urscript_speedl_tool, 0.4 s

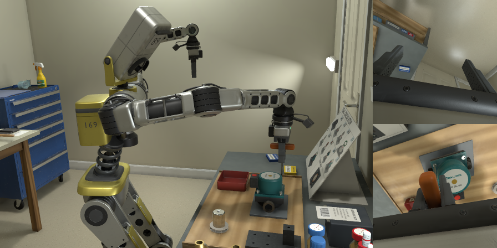R 308 438 1161, 0 100 0, -33 0 -94, 17. L 28 211 1773, 0 100 0, 0 0 100, 110. Base. Camera 615, -1 25 97, 100 4 0

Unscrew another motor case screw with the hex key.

speedl(in_tool([0.000, -0.001, 0.000, 0.01, 0.00, 1.94]), a=5) # right
rq_move(255) # right
speedl(in_tool([0.000, 0.000, 0.000, 0.00, 0.00, 0.00]), a=5) # left
rq_move(0) # left
set_base([0.000, 0.000, 0.000])
